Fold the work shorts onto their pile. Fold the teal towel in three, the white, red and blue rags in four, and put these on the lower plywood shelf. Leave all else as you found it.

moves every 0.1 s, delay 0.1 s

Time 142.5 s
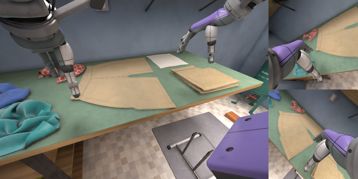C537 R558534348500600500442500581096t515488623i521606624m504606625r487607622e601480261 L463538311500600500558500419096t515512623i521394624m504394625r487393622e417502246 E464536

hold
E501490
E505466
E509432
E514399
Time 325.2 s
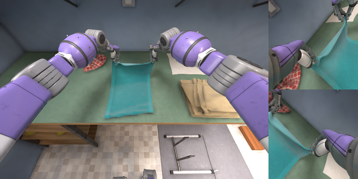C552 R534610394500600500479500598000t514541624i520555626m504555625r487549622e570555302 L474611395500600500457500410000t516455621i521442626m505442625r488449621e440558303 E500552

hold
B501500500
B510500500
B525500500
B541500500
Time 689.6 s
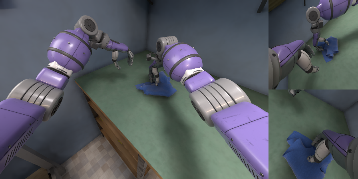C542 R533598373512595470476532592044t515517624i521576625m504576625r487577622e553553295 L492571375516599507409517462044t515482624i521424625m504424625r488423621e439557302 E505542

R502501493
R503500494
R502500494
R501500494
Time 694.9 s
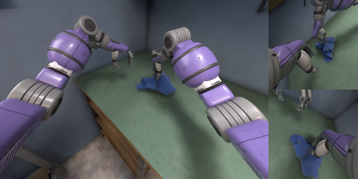C542 R535584368508599489475513596000t516542622i521557625m504557625r488552622e567564289 L492571375516599507409517462044t515482624i521424625m504424625r488423621e438557302 E505542

R501495496502500501500
hold
R500500500
hold
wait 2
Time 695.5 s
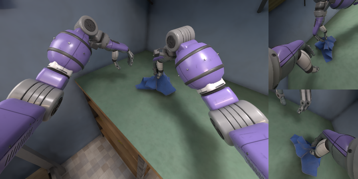C542 R535583366507599490475511596000t516542622i521557625m504557625r488552622e568565289 L492571375516599507409517462044t515482624i521424625m504424625r488423621e439557302 E505542

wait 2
R500500498501501501500 L506503501500502499500
R501501496502501501500 L513507501501504498500
R502503495502501501500 L517510502501504497500
R501503494502501501500 L517511502501505497500
R500503493502501501500 L517513502501505496500
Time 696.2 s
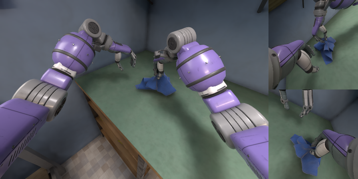C542 R535583365505600493476508597000t516542622i521557625m504557625r488552622e570568287 L497574375519598507408520467044t515482624i521424625m504424625r488423621e443558303 E505542

R501503493503501501500 L518515501501506496500
R501505493503501502500 L517517501501506496500
R500505492503501502500 L518519501501507496500
R500505492503501502500 L515520500502507496500
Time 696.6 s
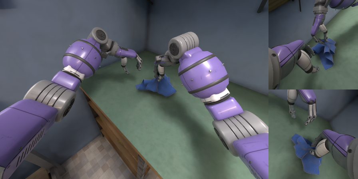C542 R535585362503600497477504597000t516542622i521557625m504557625r488552622e572571284 L504580376525597506407525475044t515482624i521424625m504424625r488423621e447559303 E505542

R500505492503501502500 L514520500502506496500
R500506492502501501500 L512520500
R499506493501502501500 L510520500500501499500
R499506494501502501500 L508520499
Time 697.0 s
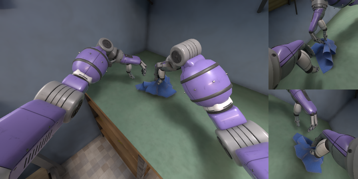C542 R535587359501600501479499598000t516542622i521557625m504557625r488552622e575577280 L511589376530595506406531483044t515482624i521424625m504424625r488423621e454560303 E505542

R499505495501501501500 L507518499
R499506495501501501500 L506517499
R499505496501501501500 L504516499
R499503497 L502510500
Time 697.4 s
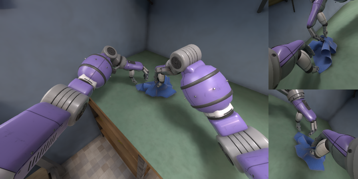C542 R535589357499600502481498598000t516542622i521557625m504557625r488552622e575579278 L513596375530595506406531483044t515482624i521424625m504424625r488423621e456562302 E505542

L501503500
hold
hold
hold
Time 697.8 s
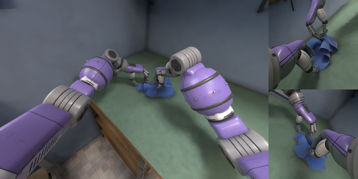C542 R534590356499600503482497598000t516542622i521557625m504557625r488552622e576580277 L514599375530595506406531483044t515482624i521424625m504424625r488423621e456562302 E505542

hold
L500501500
L500502500
L500503500
L500503500
L500503500
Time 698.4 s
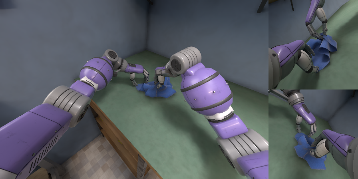C542 R534590356499600503482497598000t516542622i521557625m504557625r488552622e576580277 L514600375530595506406531483043t515482624i521424625m504424625r488423621e457562302 E505542

hold
Lt500501501
L501504500
Lt499502501
hold
L500504500t499502500
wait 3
Re508495501
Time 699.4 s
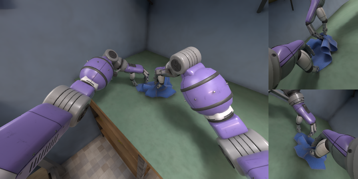C542 R534590356499600503482497598000t516542622i521557625m504557625r488552622e576580277 L514599375530595506406531483043t516482624i521424625m504424625r488423621e457562302 E505542

R500500501e519486502 Lt498503500
Re525479503
Re525475503
Re524473503
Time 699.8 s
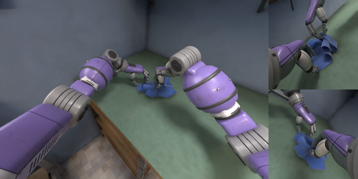C542 R534590356499600503481497598000t516542622i521557625m504557625r488552622e582574278 L514599375530595506406531483044t515482624i521424625m504424625r488423621e457562302 E505542

Re521472503
Re518473503
Re516472503
Re511478502 L500504500
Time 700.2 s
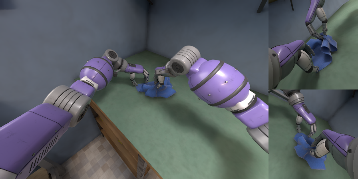C542 R534590356499600503482497598000t516542622i521557625m504557625r488552622e592560280 L514599375530595506406531483044t515482624i521424625m504424625r488423621e457562302 E505542

Lt498503501
R500501500
hold
hold
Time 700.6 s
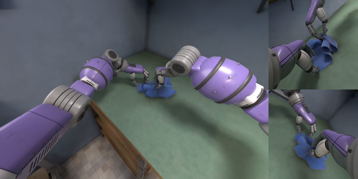C542 R534590356499600503482497598000t516542622i521557625m504557625r488552622e593557280 L514599375530595506406531483044t515482625i521424625m504424625r488423621e457562302 E505542

Lt498504500
hold
Rt500507498i500493498
R501498499502500500500t500504499i500495499m500497499
R502496497t500503500
R502496496502500501500t500502499r500499500
R501496497502500501500t500502499i499496498 Lt498504500
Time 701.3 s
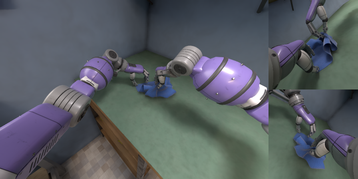C542 R535589355499600506482494598001t516541623i521556625m504556625r488552622e595558279 L514599375530595506406531483044t515483625i521424625m504424625r488423621e457562302 E505542

R501497496503499500500t500502499i499497499
R502497496503499500500
R502497496t500502500r500499500
R501496496502500501500
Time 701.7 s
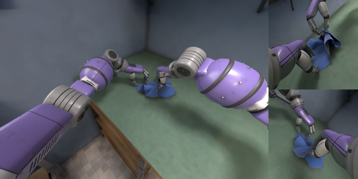C542 R536587353498600509481490598001t515540623i521556625m504556625r488551622e597558277 L514599375530595506406531483044t515483624i521424625m504424625r488423621e457562302 E505542

R501496496502499501500
R502497496503499500500
R502496496503499500500
R501496496502500501500
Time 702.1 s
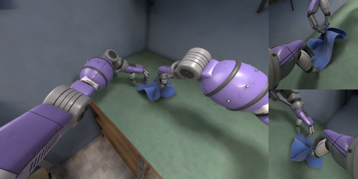C542 R536585351498599514480486597001t515539624i520555625m504555625r488550622e600558275 L514599375530595506406531483044t515483624i521424625m504424625r488423621e457562302 E505542

R501497496502500501500
R501497496502499500500m500499500
R501497496502499500500
R502497496502500501500
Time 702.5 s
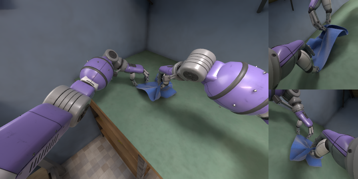C542 R536584350497599516479483596001t515539624i520555625m504556625r488550622e601558273 L514599375530595506406531483044t515483624i521424625m504424625r488423621e457562302 E505542

R502497496503500501500
R502497496503499500500e507497495
R501497496502499500500 Lt497504500
R501497496502499501500
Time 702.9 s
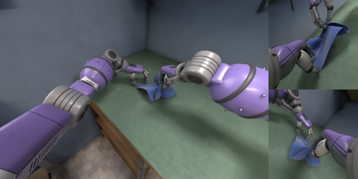C542 R537582348496598520479479595001t515539624i520555625m504556625r488550622e603558271 L514599375530595506406531483044t515483624i521424625m504424625r488423621e457562302 E505542

R501497495502499501500
R502497495502500501500
R502497496502500501500
R501498496503499501500
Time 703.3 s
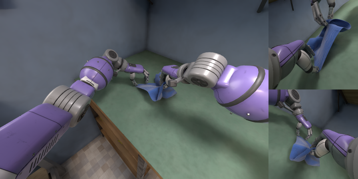C542 R538580346494597524478475594001t515539624i520555625m504555625r488550622e606557268 L514599375530595506406531483044t515483624i521424625m504424625r488423621e457562302 E505542

R501498495
R501498495502499500500
R502497495503499500500 Lt498503500
R501497495503499501500
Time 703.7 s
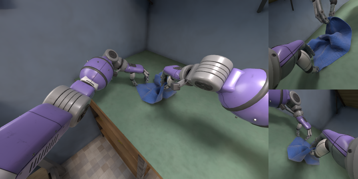C542 R538579343493596528477471593000t515540624i520555625m504555625r488550622e608558266 L514599375530595506406531483044t515483624i521424625m504424625r488423621e457562302 E505542

R501498496502500501500
R501499497
R501499498501500500500
hold
